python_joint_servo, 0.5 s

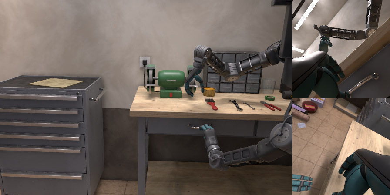R joints 56 23 -51 101 50 -107 56, 506 -60 269, -41 4 -91, 91 3 -41, 46, tips 15 16 124, 21 77 125, 4 77 125, -12 78 122. L joints 18 26 -61 64 7 64 25, 444 5 55, 39 -89 -23, -9 21 -97, 33, tips 15 -23 124, 21 -71 125, 4 -71 125, -12 -72 122. Torso joints 376. Base. Camera 469 1322 600, 22 -94 -26, -97 -23 1
right.servo_j([0.981, 0.394, -0.893, 1.756, 0.881, -1.871, 0.975])
right.gripper.move(0.046)
right.move_thumb(0.015, 0.016, 0.124)
right.move_index(0.021, 0.077, 0.125)
right.move_middle(0.004, 0.077, 0.125)
right.move_ring(-0.012, 0.078, 0.122)
left.servo_j([0.311, 0.455, -1.064, 1.123, 0.116, 1.113, 0.433])
left.gripper.move(0.033)
left.move_thumb(0.015, -0.023, 0.124)
left.move_index(0.021, -0.071, 0.125)
left.move_middle(0.004, -0.071, 0.125)
left.move_ring(-0.012, -0.072, 0.122)
torso.move(0.376)
base.move(0.000, 0.000, 0.000)

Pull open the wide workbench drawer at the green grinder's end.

left.servo_j([0.328, 0.385, -1.072, 1.080, 0.104, 1.089, 0.419])
left.gripper.move(0.034)
left.move_index(0.021, -0.070, 0.125)
